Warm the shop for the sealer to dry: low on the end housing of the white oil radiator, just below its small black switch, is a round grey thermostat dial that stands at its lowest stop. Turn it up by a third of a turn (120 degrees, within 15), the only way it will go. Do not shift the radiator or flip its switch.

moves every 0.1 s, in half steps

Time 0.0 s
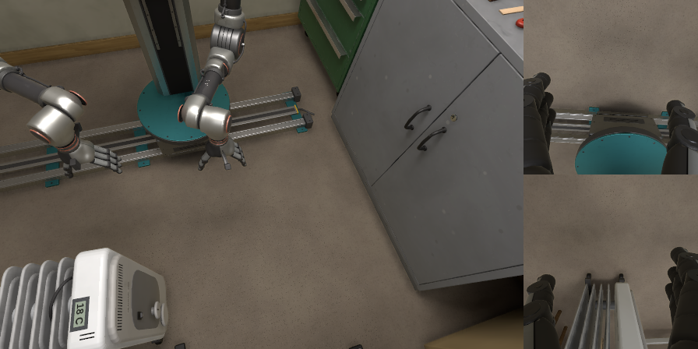C563 R378717361500600500596500527126t500425645i523574647m500574647r477574647e312648414 L479726375500600500404500473126t500576645i523426647m500426647r477426647e483671459

hold
Le510500500
Le523502500
hold
hold
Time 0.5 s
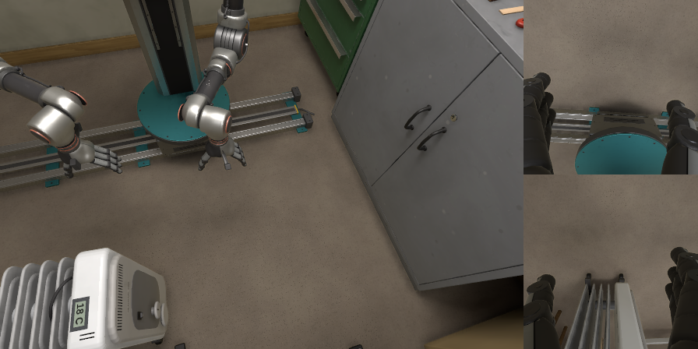C563 R378717361500600500596500527126t500425645i523574647m500574647r477574647e312648414 L479726375500600500404500473126t500576645i523426647m500426647r477426647e486671459

hold
B500500501
B500502506
B500505515
B500509525
B500512535
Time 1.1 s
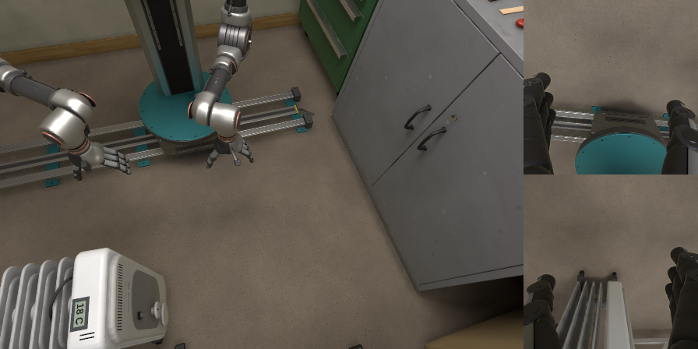C563 R388718359500600500595500533126t500425645i523574647m500574647r477574647e317648410 L488726379500600500405500468126t500576645i523426647m500426647r477426647e489671462

B501515544
B502518552
B502521559
B503524565
B505525570
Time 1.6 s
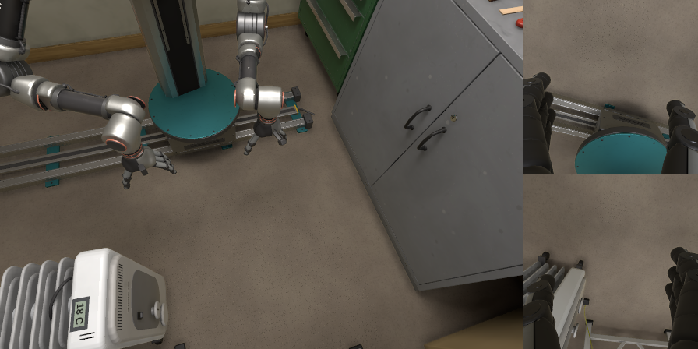C563 R427717357500600500585500553126t500425645i523574647m500574647r477574647e345648392 L521726398500600500415500447126t500576645i523426647m500426647r477426647e502671479

B507526574
B509527577
B510528578
B512527578
B514525576
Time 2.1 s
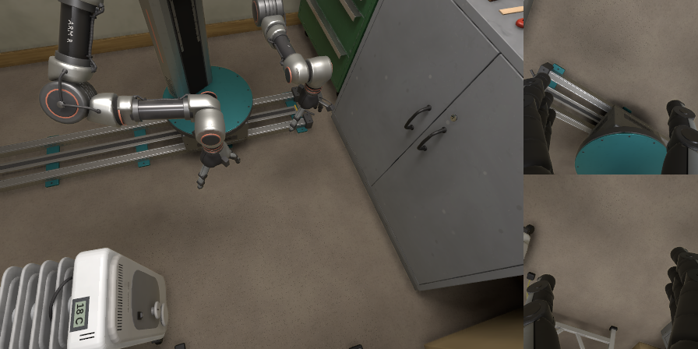C563 R482717364500600500566500576126t500425645i523574647m500574647r477574647e392648373 L559726431500600500434500425126t500576645i523426647m500426647r477426647e517671502

B514523573
B514520569
B514518564
B513516558
B512513551
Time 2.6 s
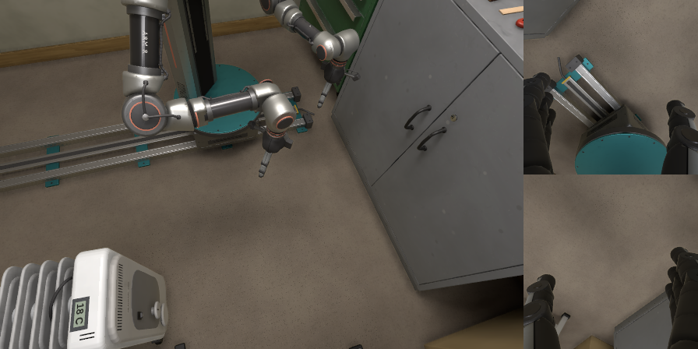C563 R525718378500600500545500589126t500425645i523574647m500574647r477574647e438648365 L583727462500600500455500411126t500576645i523426647m500426647r477426647e525671523

B511509542
B509507533
B506506524
B503503514
hold
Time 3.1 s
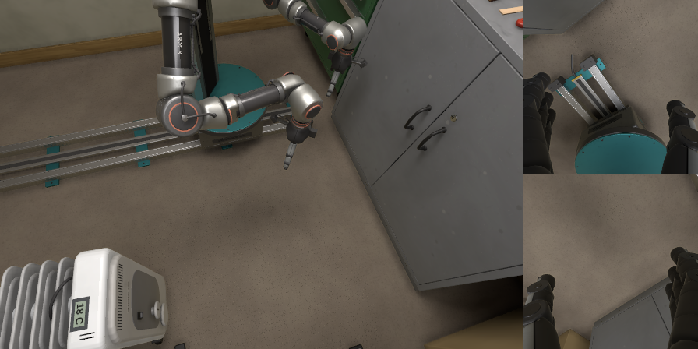C563 R541717386500600500536500593126t500425645i523574647m500574647r477574647e459648364 L590727475500600500464500407126t500576645i523426647m500426647r477426647e527671531

hold
hold
hold
hold
hold
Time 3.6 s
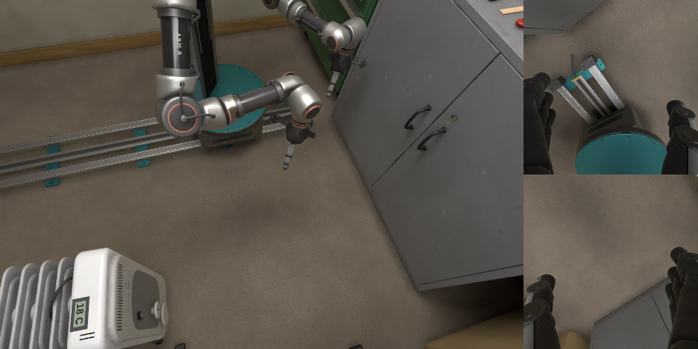C563 R541717385500600500536500593126t500425645i523574647m500574647r477574647e459648364 L590726475500600500464500407126t500576645i523426647m500426647r477426647e527671531

hold
R500504500 L500504500
R500512500e500512500 L500512500e500512500
R500524500e500526500 L500524500e500526500
R500534500e500536500 L500536500e500536500
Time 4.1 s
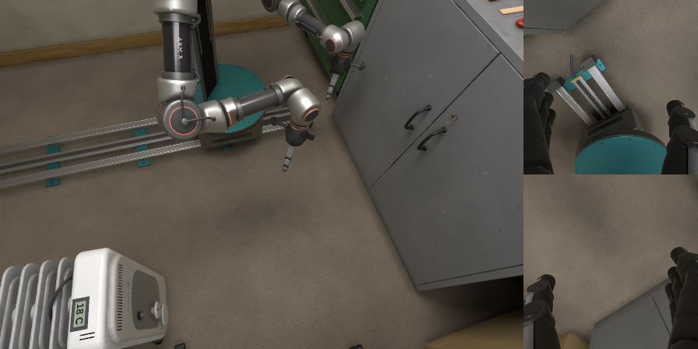C563 R541722385500600500536500593126t500425645i523574647m500574647r477574647e459651364 L590731475500600500464500407126t500576645i523426647m500426647r477426647e527674531

R500544500e500540500 L500544500e500540500
R500552500e500544503 L500552500e500542500
R500546500e501544502 L500546500e500542500
R500542500e500542500 L500542500e500542500
R500542500e500542500 L500540500e500542500
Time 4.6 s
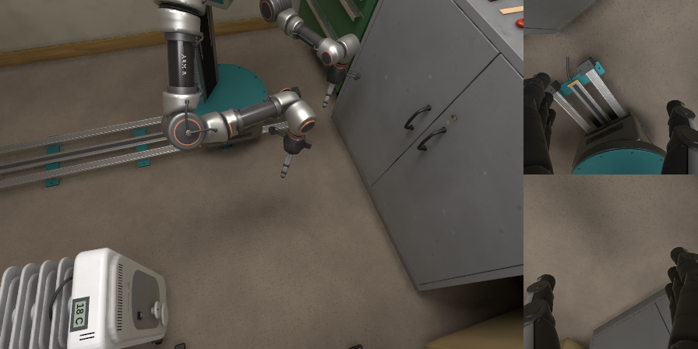C563 R541735385500600500536500593126t500425645i523574647m500574647r477574647e459663365 L590744475500600500464500407126t500576645i523426647m500426647r477426647e527685531

R500542500e500542500 L500540500e500542500
R500540500e500542500 L500540500e500542500
R500540500e500542500 L500542500e500542500
R500542500e500542500 L500542500e500542500
R500540500e500540500 L500540500e500542500
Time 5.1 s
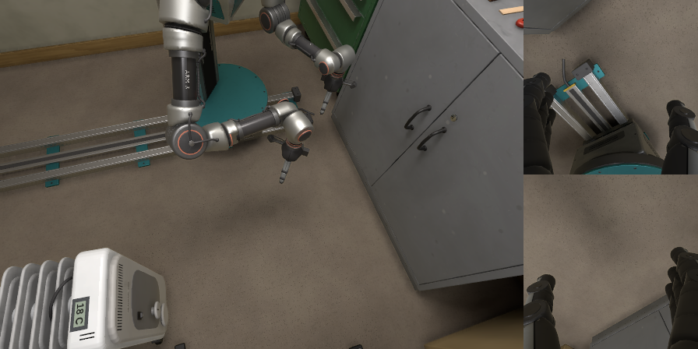C563 R541746385500600500536500593126t500425645i523574647m500574647r477574647e459675365 L590755475500600500464500407126t500576645i523426647m500426647r477426647e527697531

R501538502e500540500 L500538500e500540500
R500540500e500540500 L500540500e500540500
R500542500e500540500 L500542500e500540500
R500540500e500540500 L500540500e500540500
R500538500e500540500 L500538500e500540500
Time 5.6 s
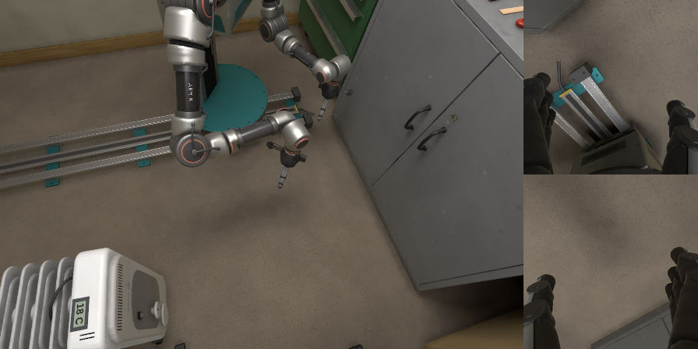C563 R541758385500600500536500593126t500425645i523574647m500574647r477574647e459686365 L590767475500600500464500407126t500576645i523426647m500426647r477426647e527708531

R500538500e500540500 L500538500e500540500
R500532500e500538497 L500532500e500540500
R500520500e499530496 L500520500e500534500
R500510500 L500510500
hold
